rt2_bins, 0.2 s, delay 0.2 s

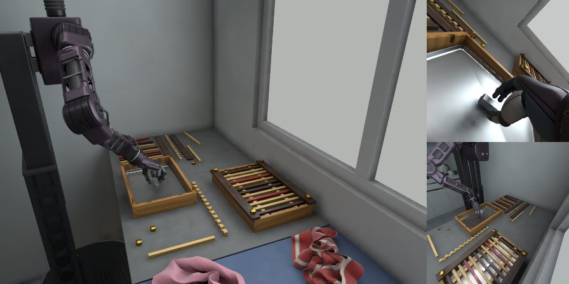R 261 -266 36, 4 -2 -100, 98 -17 5, 26, tips 13 22 105, 21 60 105, 5 61 105, -8 33 51, -17 32 47. Base. Camera -58 -1254 614, 47 79 -38, 86 -51 -1

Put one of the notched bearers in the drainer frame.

0 128 128 131 128 128 128 170 128 128 128 128 128 128 128 128 128 128 128 129 128 128 128 128 128 128
